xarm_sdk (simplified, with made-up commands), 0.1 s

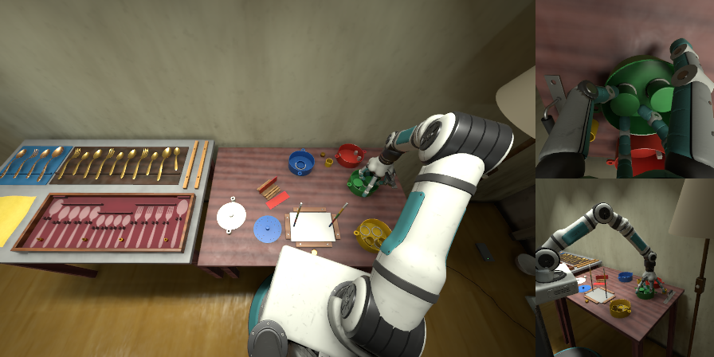R 650 -90 47, 0 -1 -100, 50 86 -1, 41, tips 0 -28 147, 95 -31 142, 17 23 146, -17 23 147, -95 -30 142. Base. Camera 9 209 847, 51 17 -84, 32 -95 0
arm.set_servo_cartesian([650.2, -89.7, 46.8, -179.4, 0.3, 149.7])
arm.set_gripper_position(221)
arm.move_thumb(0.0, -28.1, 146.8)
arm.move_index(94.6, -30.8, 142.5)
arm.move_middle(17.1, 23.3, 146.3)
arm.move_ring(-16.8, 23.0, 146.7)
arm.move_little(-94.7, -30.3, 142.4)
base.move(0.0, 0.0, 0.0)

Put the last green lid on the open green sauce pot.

arm.set_servo_cartesian([649.9, -89.7, 45.9, -179.0, -0.1, 149.7])
arm.set_gripper_position(142)
arm.move_thumb(0.0, -25.1, 145.8)
arm.move_index(94.3, -30.6, 142.7)
arm.move_middle(15.1, 21.3, 146.3)
arm.move_ring(-15.8, 21.0, 145.8)
arm.move_little(-94.4, -30.1, 142.6)
base.move(0.2, 0.3, 0.0)
